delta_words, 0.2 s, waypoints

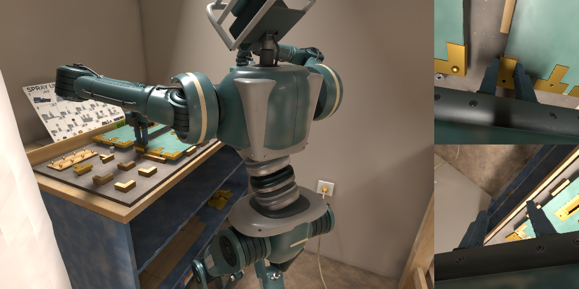R 109 233 1079, 1 100 0, -89 0 -45, 60. L -310 396 980, -1 100 0, 89 0 -46, 24. Base. Camera 461, 0 39 92, 100 1 0

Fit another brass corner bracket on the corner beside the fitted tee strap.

R right 0 L right 2 down 3 away 1 tipaway 0 close 10 B500500500
